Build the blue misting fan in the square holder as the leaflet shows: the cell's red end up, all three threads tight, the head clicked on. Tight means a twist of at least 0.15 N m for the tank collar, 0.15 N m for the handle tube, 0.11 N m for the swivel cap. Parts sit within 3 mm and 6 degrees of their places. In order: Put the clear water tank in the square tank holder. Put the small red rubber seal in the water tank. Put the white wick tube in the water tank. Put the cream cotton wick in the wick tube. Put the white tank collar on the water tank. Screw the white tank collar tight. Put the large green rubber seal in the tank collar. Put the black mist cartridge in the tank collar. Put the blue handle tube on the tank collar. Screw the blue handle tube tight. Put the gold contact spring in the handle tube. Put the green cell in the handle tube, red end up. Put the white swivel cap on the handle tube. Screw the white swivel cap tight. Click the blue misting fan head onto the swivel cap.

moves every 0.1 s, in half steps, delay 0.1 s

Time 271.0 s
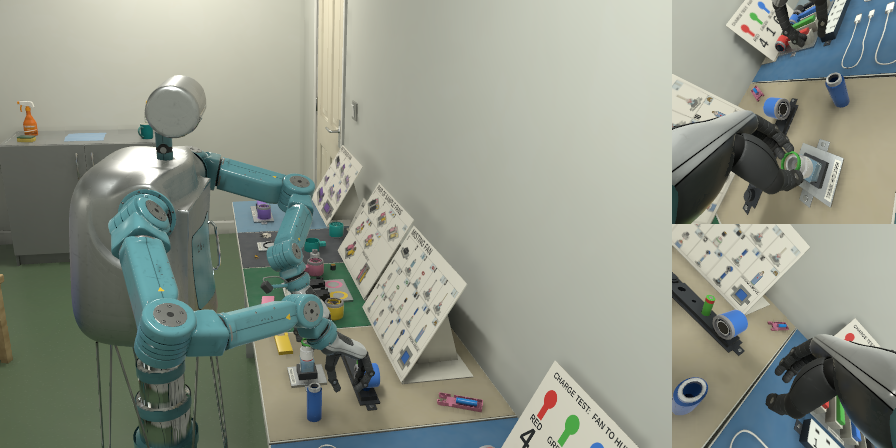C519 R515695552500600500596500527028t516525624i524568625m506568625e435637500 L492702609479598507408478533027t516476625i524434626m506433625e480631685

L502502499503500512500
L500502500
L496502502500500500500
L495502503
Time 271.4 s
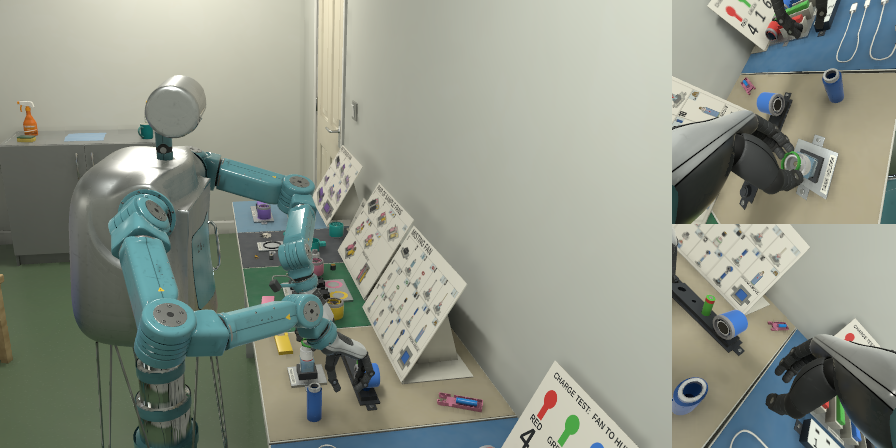C519 R515695552500600500596500527028t516525624i524568625m506568625e435637500 L492702609472596509410471532027t516476625i524434626m506433625e480631685

L495502503499500494500
L496502502498500490500e503494505
L496502502494500483500
L495502503492500477500
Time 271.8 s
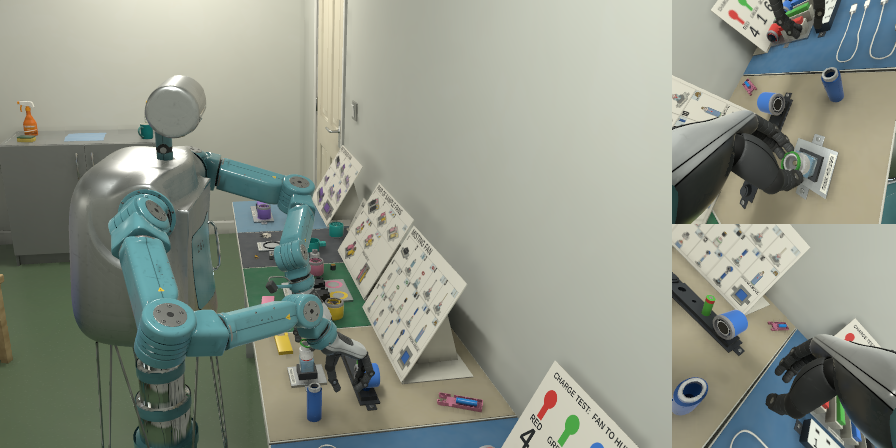C519 R515695552500600500596500527028t516525624i524568625m506568625e435638500 L491703610477597508409476532027t516476625i524434626m506433625e480631686

L492502502490500474500
L495504503490500474500
L498504501493500479500t499493499m500502499
L500504500496500486500
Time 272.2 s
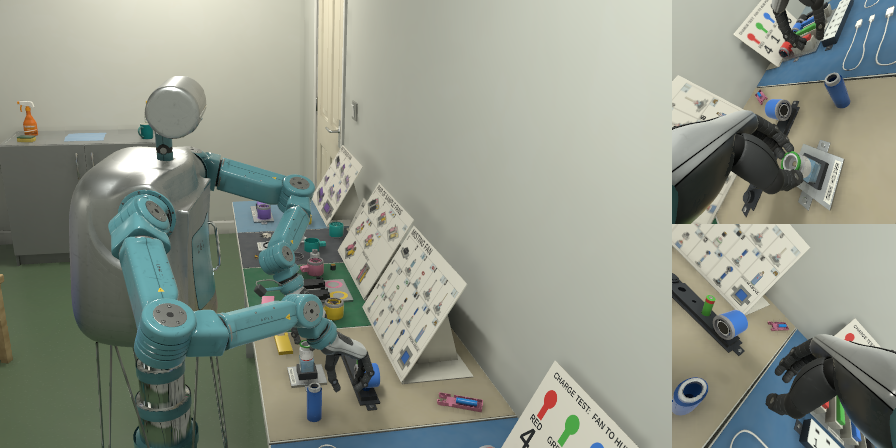C519 R515695552500600500596500527028t516525624i524568625m506568625e435638500 L491703610493600502406493533027t516476625i524434626m506433625e479633688

hold
hold
hold
L500500500499500498500t501496499i500502499m500501499
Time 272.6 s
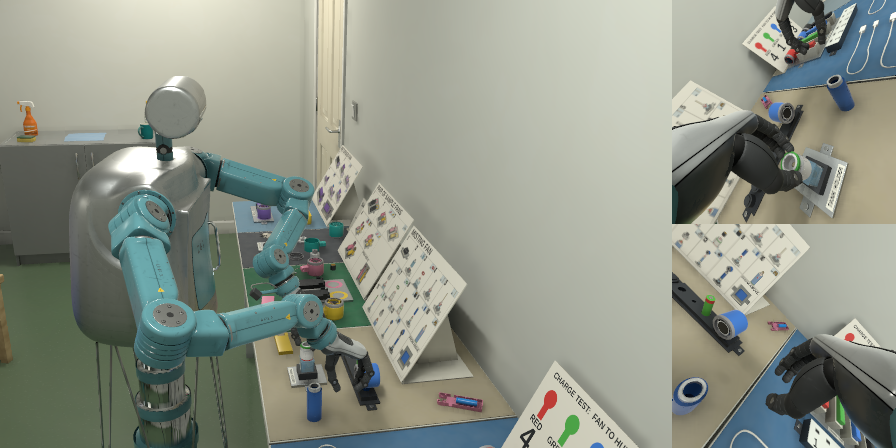C519 R515695552500600500596500527028t516525624i524568625m506568625e435638500 L491704610499600500406499533027t515476625i524434626m506433625e479634688

Lt501500500i500500501m500501500
Lt500501500i500499500m500499500
Lt500502500i500498500m500498500
Lt500502500i500498499m500497500
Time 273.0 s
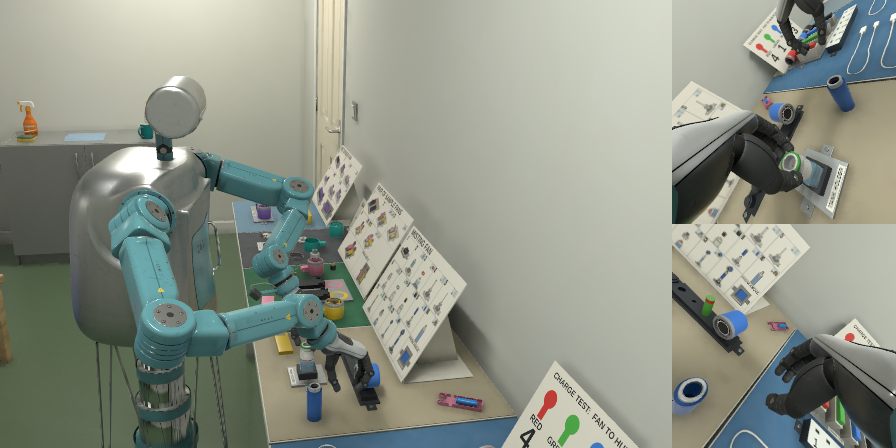C519 R515695552500600500596500527028t516525624i524568625m506568625e435638500 L491704610500600500406500533029t515477625i524433626m506432625e479634688

Lt500503500i500497500m500497500
Lt500505500i500492500m500494500
Lt500504500
hold
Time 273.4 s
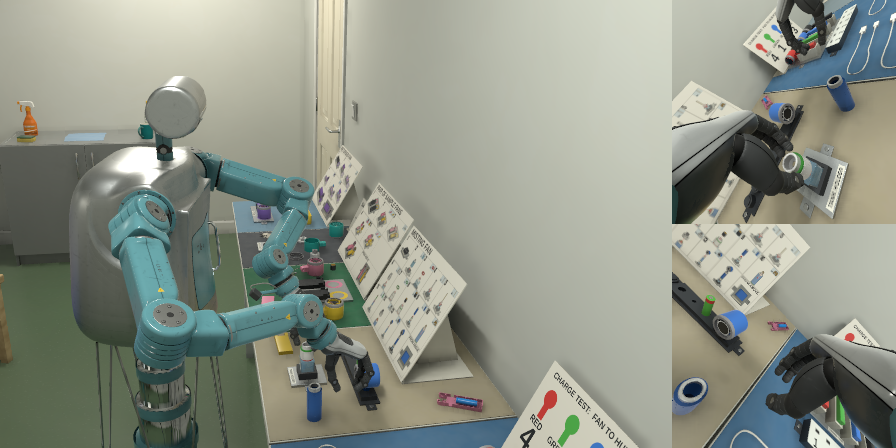C519 R515695552500600500596500527028t516525624i524568625m506568625e435638500 L491704610500600500406500533038t515481625i524428626m507427625e479634688

hold
Lt500500499
hold
Lt500499500
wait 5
L500494500
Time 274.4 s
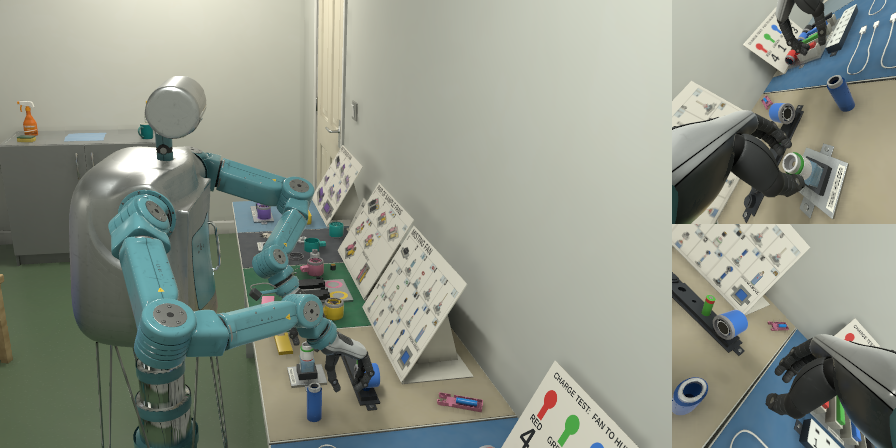C519 R515695552500600500596500527028t516525624i524568625m506568625e435638500 L491704610500600500406500533042t515481625i524424626m507425625e479634688

L500482500
L501472511
L503468530e505470531
L505470557501498502500
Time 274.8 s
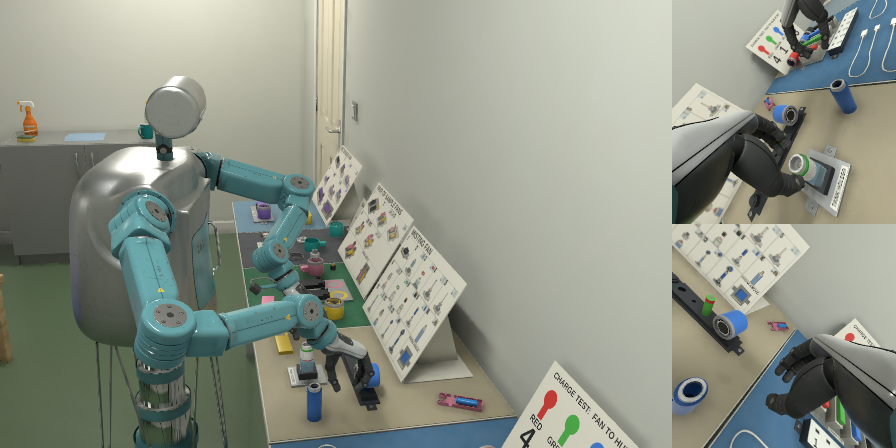C519 R515695552500600500596500527028t516525624i524568625m506568625e435637500 L491699613500600500406501533042t515481625i524424626m507425625e480631691

L506476583
L508484602500496500500e485476600
L507490609e476476604
L508494611500496500500e466476606
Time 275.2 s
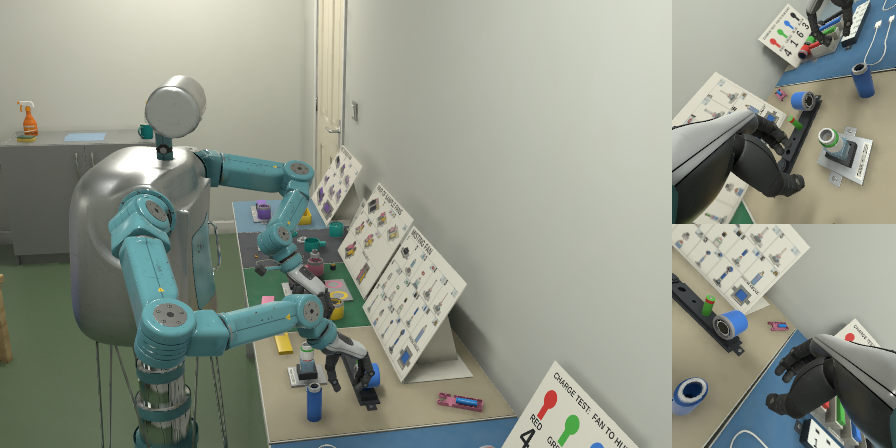C519 R515695553500600500596500527028t516525624i524568625m506568625e435637500 L493695632500600499405501531042t515481625i524424626m507425625e477625711

L508498611e455480603
L510498610e445480601
L508500611501496502500e437480598
L508500611e430480590
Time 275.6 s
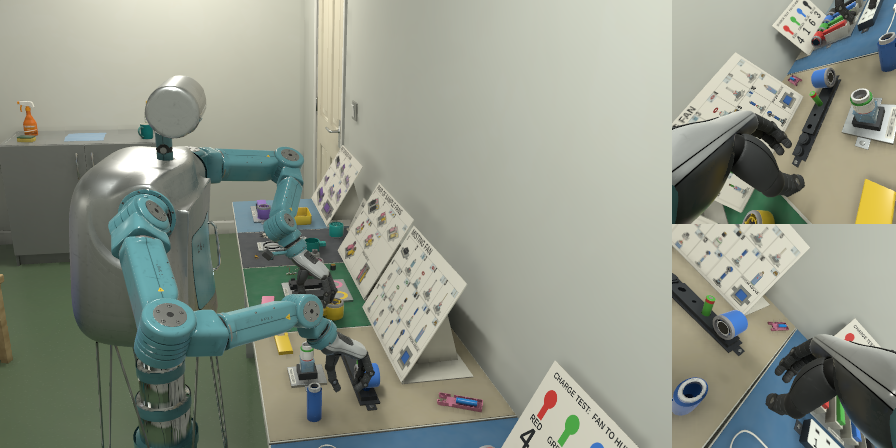C519 R515695552500600500596500527028t516525624i524568625m506568625e435637500 L495694656500600499404500530042t515481625i524424626m507425625e466621733

L508500611502496499500e423480585
L508500611e417482576
L508500611500496500500e414482567
L510500610
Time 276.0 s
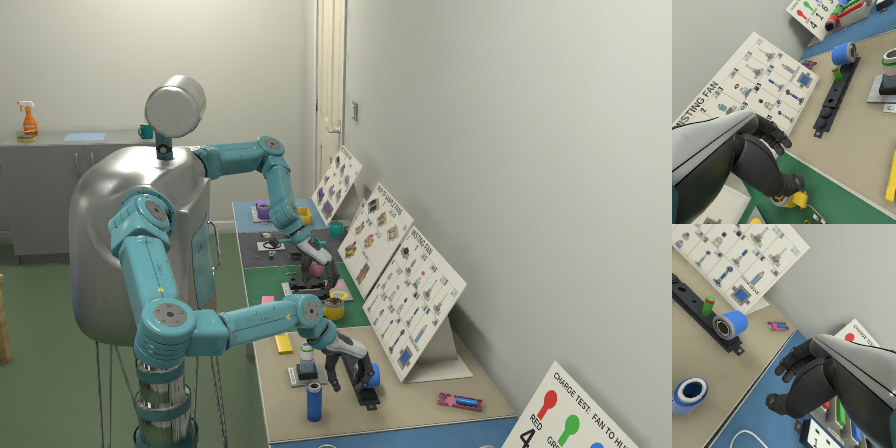C519 R515695553500600500596500527028t516525624i524568625m506568625e435637500 L496694679500600500404501527042t515481625i524424626m507425625e448617749

L510500610501496502500
L508500611
L508500611500496500500
L508500611
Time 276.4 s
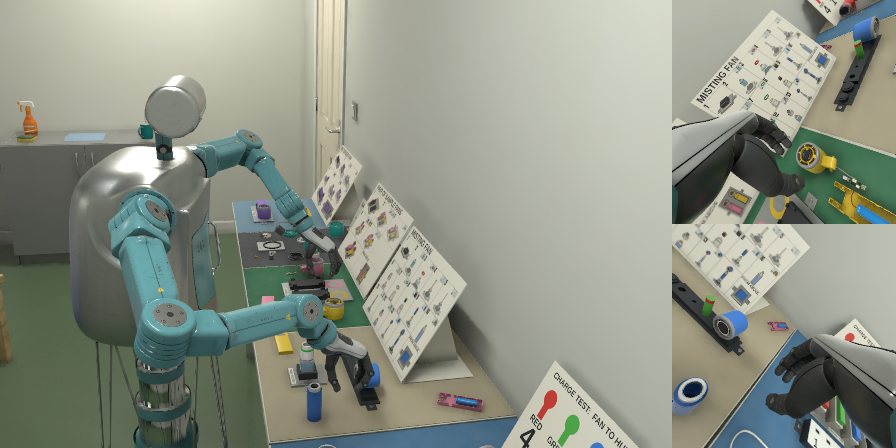C519 R515695552500600500596500527028t516525624i524568625m506568625e435637500 L498694702500600500403500525042t515481625i524424626m506425625e430615758

L508500611500496500500
L508500611
L508500611502498499500
L508500611502498499500
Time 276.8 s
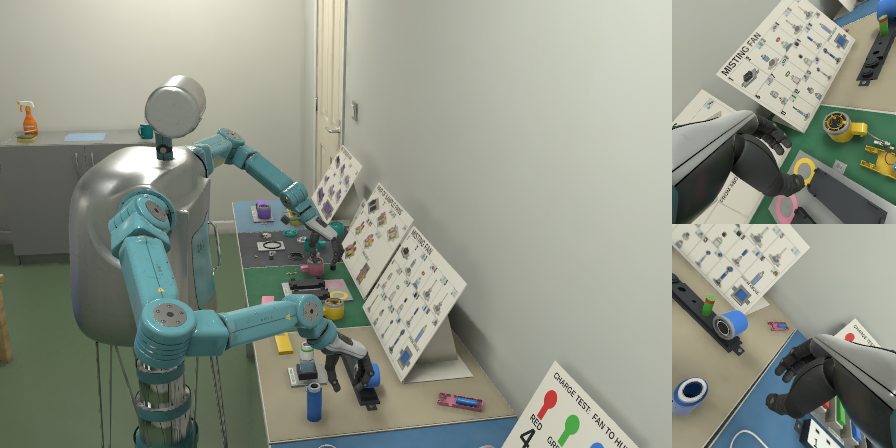C519 R515695552500600500596500527028t516525624i524568625m506568625e435637500 L500694726500600499403500523042t515481625i524424626m506425625e418616761

L510500610502496499500
L510502610
L507508609501498502500
L507512609501498502500
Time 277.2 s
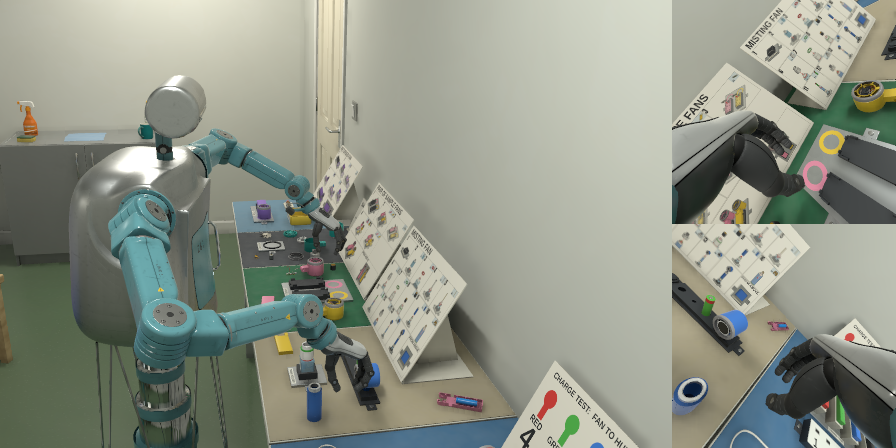C519 R515695552500600500596500527028t516525624i524568625m506568625e435637500 L502695749500600500402500521042t515481625i524424626m506425625e414616762

L509516608500496500500
L508528607
L507542600502498499500
L507556585502498499500
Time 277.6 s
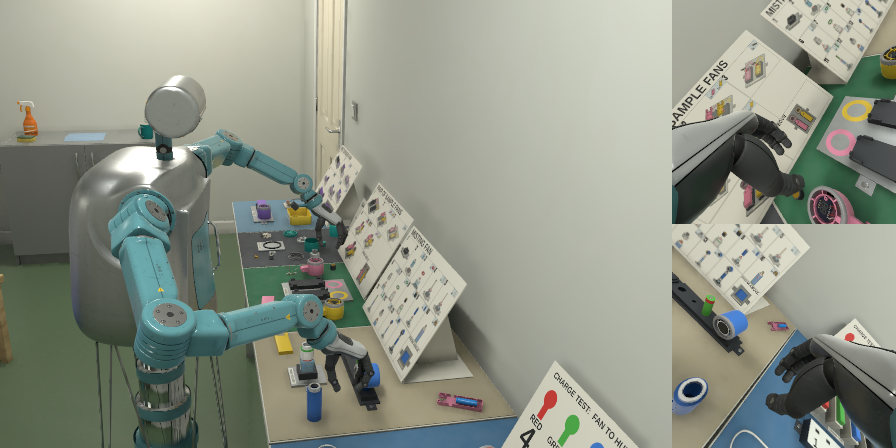C519 R515695552500600500596500527028t516525624i524568625m506568625e435637500 L503701771500600499402500519042t515481625i524424626m506425625e421617761

L505568564502496499500
L503564540
L502548519
L501528506
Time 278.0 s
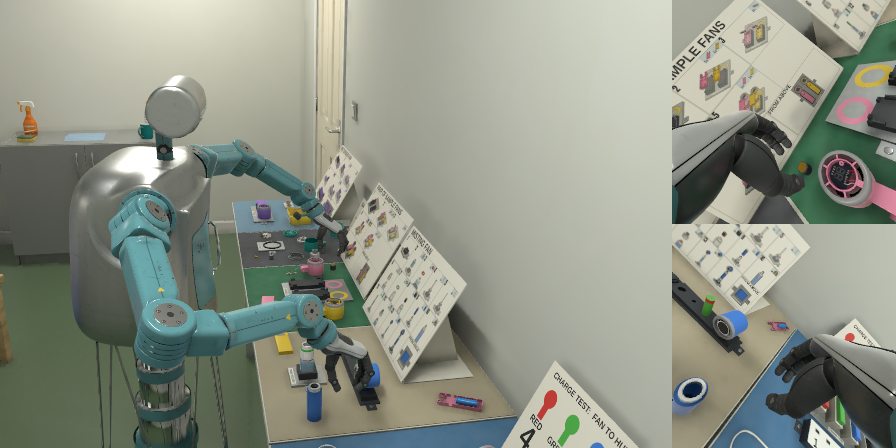C519 R515695553500600500596500527028t516525624i524568625m506568625e435637500 L504713781500600500401500517042t515481625i524424626m506425625e430626757

L501512502e499518498
hold
L498500501
hold
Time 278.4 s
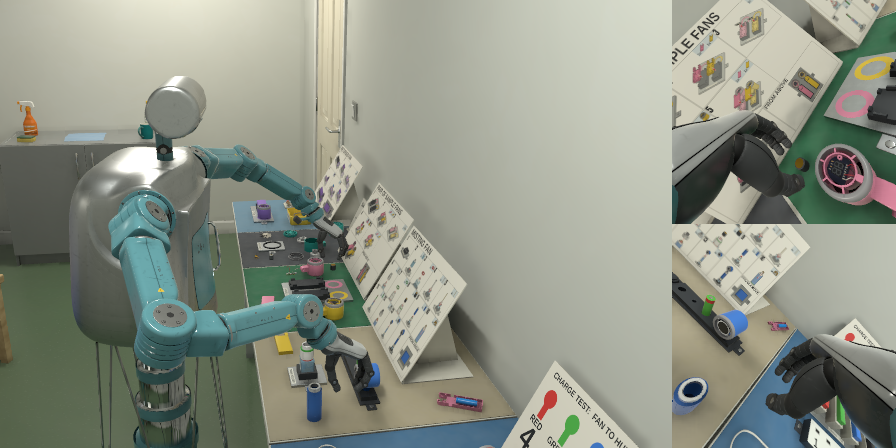C519 R515695553500600500596500527028t516525624i524568625m506568625e435638500 L504715781500600500401500517042t515481625i524424626m506425625e430628757

hold
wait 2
L504508498t500498500i499502500
L508516498t501494499i499504499m500502499
L510530498500498500500t500498500i500503500m500502500
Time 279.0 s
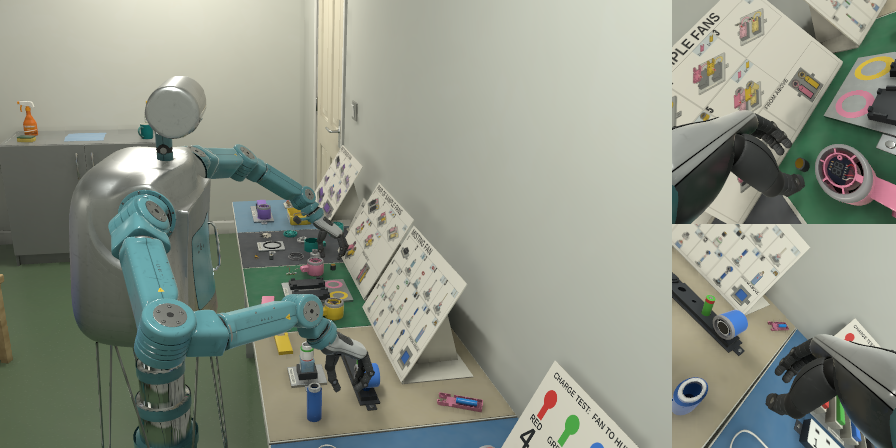C519 R515695552500600500596500527028t516525624i524568625m506568625e435638500 L505716781500600500401500517041t515481625i524425626m506425625e431629756

L510538498t500497500m500501500e517540483
L504536498t500495499i500502500m500503500e513538485
L500526500t500499500i500501500m500500501e507528488
L500512500t500502500m500501500
